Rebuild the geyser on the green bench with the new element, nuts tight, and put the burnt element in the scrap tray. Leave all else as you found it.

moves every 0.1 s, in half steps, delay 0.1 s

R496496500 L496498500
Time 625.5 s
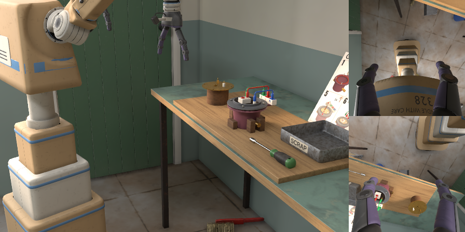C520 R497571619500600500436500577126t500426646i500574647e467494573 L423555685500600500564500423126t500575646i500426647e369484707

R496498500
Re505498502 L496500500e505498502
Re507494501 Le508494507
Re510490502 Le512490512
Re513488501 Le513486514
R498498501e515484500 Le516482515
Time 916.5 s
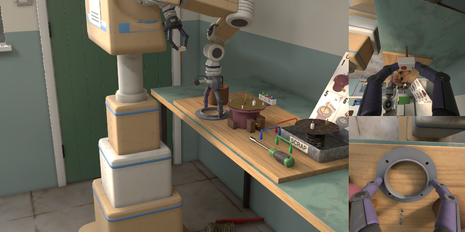C520 R536635650500600500463500593110t500436646i500563647e553534609 L505590752529588462580500560031t500524646i500477646e435518798

Rt500506500i500496500
hold
Ri500496500
Rt500498500i500495500
Ri500495500
Ri500495500
Ri500495500
Ri500495500
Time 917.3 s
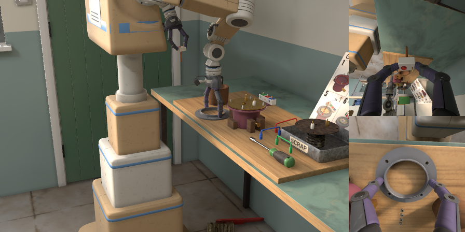C520 R536635650500600500463500593102t500438646i500557646e553534609 L505590752529588462580500560031t500524646i500477646e435518798

Rt500506501i500494501
Rt500513501i500484501
Rt500520501i500474500
Rt500519501i500472499
Rt500520500i500471498
hold
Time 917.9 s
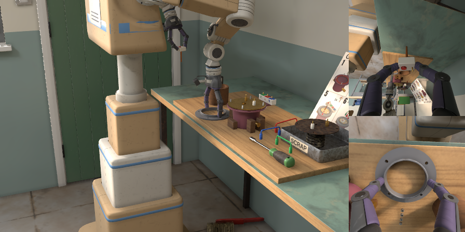C520 R536635650500600500463500593096t500441646i500554647e554534609 L505590752529588462580500560031t500524646i500477646e435518798

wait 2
R499494498
R499486498
R499472498
R497460497
R497442497
R499424498e511446500
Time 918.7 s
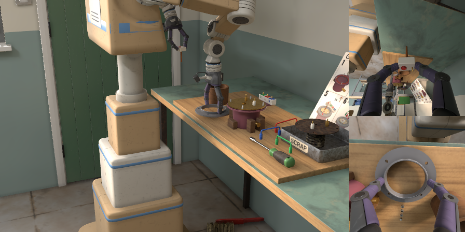C520 R536630650500600500463500593095t500441646i500553647e554531609 L505590752529588462580500560031t500524646i500477646e435518798

R499418498e511436500
R501416497e507440497
R505420491e506438489
R511428482e504430480
R529452463e505444458
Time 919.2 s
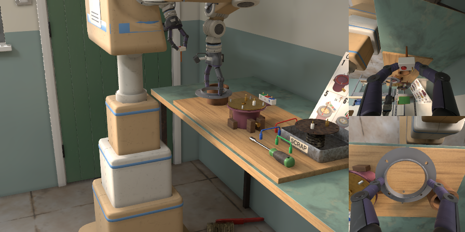C520 R537611650500600500463500593095t500441646i500553647e557517607 L505590752529588461580500560031t500524646i500477646e435518798

R549478443e504474432
R559492432e503486420
R558498430
R559494432
R558496430
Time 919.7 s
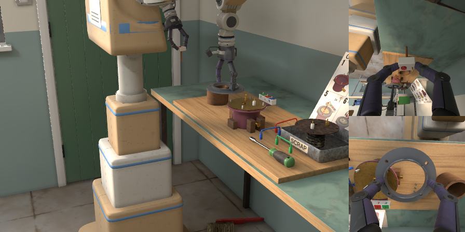C520 R548605637500600501463499593095t500441646i500553647e557508591 L506590752529588462580500560031t500524646i500477646e435518798

R558496434
R555498438
R544504447
R526514466
R512524483
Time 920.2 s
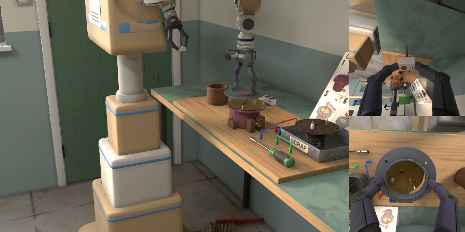C520 R563605621500600500463499593095t500441646i500553647e554508575 L505590752529588462580500560031t500524646i500477646e435518798

R502526495
R497516499
hold
hold
hold
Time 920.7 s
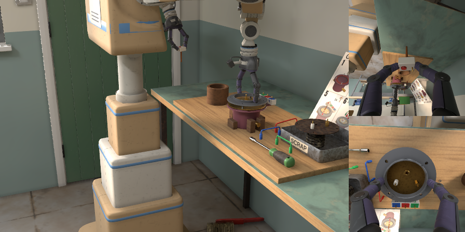C520 R564610619500600500463500593095t500441646i500553647e554512574 L505590752529588462580500560031t500524646i500477646e435518798

R498498501
R498502501499500498500
R498504501
R498506501
R497508499
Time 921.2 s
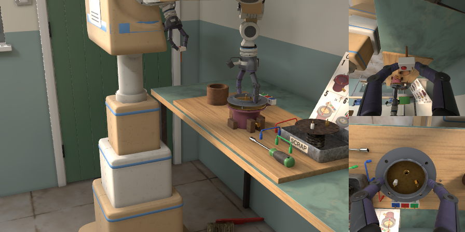C520 R564611619501600500463500593095t500441646i500553646e555512575 L505590752529588462580500560031t500524646i500477646e435518798

R499496498
hold
hold
hold
hold
